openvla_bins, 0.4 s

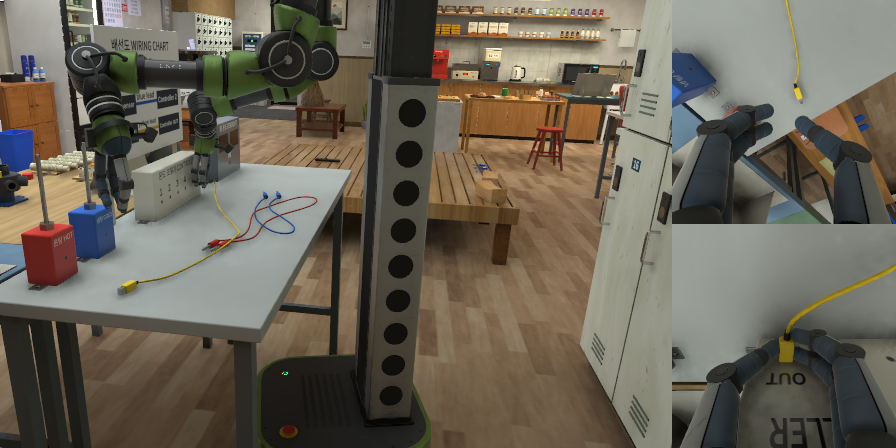R -400 -128 1617, -17 94 31, -4 31 -95, 9, tips 0 -11 144, 12 16 146, -12 14 146. L -394 -41 979, -3 95 30, 66 25 -71, 24, tips 0 21 145, 12 -20 146, -12 -20 146. Base. Camera 437, 3 -95 -31

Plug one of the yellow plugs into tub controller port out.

138 129 127 128 129 128 1 128 128 128 128 128 128 128 128 128 127 128 128 128 128 128 48 128 128 128 128 128 128 128 128 128 128 128 128
